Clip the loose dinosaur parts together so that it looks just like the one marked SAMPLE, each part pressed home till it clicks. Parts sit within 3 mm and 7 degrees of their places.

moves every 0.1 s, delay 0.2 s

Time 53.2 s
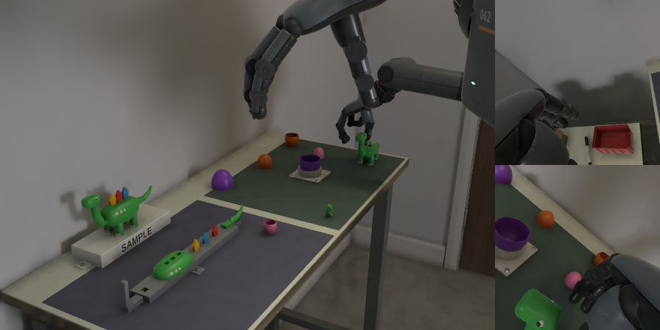C523 R575641641498600500412499547036t516521624i526573625m506573625r487540567e658590564 L519547406500600501600500506096t517513622i529394623m506393625r482393621e619515357

R500500501
hold
hold
R501499500
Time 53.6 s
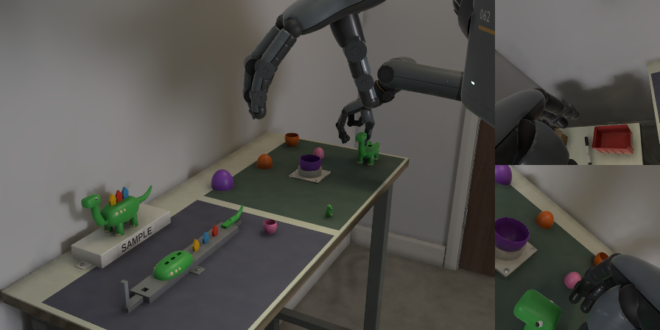C523 R575641641498600499412499547036t517521624i526573625m506573625r487540567e658590564 L519547407500600501600500506096t517513622i529394623m506393625r482393621e619515357

hold
hold
hold
hold
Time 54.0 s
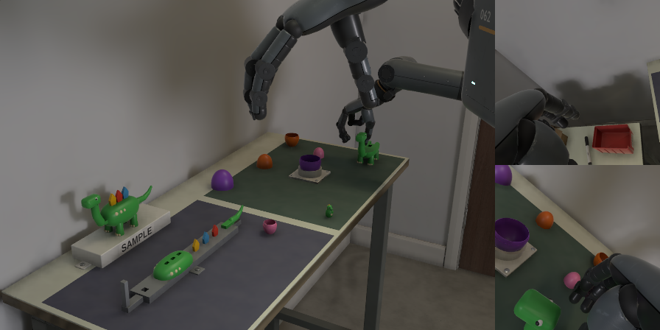C523 R575641641498600500412499547036t517521624i526573625m506573625r487540567e658590564 L519547406500600501600500506096t517513622i529394623m506393625r482393621e619515357

R499482499t500502500i500499500m500499500
R496464497t500508498i500496499m500497499r500500499
R488463488t500503500i500497500m500498500r500500501
R479469477t500505499i500497499m500498499r500500499
